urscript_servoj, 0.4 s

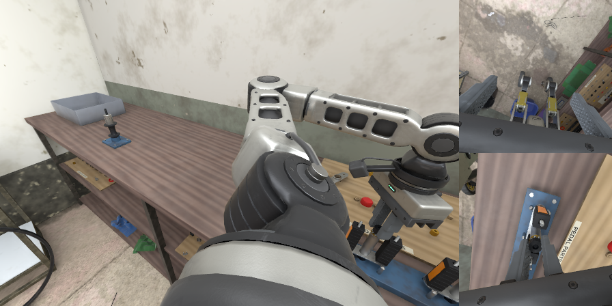R joints 114 76 65 129 84 88 143, -170 -405 127, 0 0 -100, 19 -98 0, 18. L joints 136 21 -114 76 -48 97 -132, 452 109 357, 0 0 -100, 0 -100 0, 110. Torso joints 412. Base. Head -74 32. Camera 64 -86 457, 23 -82 -52, -96 -27 0
servoj([1.9966, 1.3268, 1.1268, 2.2558, 1.4734, 1.5320, 2.4893]) # right
rq_move(213) # right
servoj([2.3811, 0.3646, -1.9846, 1.3223, -0.8346, 1.6972, -2.2962]) # left
rq_move(0) # left
set_torso([0.412])
set_base([0.000, 0.000, 0.0000])
set_head([-1.2990, 0.5499])

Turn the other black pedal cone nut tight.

servoj([1.9957, 1.3297, 1.1267, 2.2529, 1.4777, 1.5352, 2.6557]) # right
rq_move(179) # right
set_base([0.000, 0.000, 0.0003])
set_head([-1.2972, 0.5499])
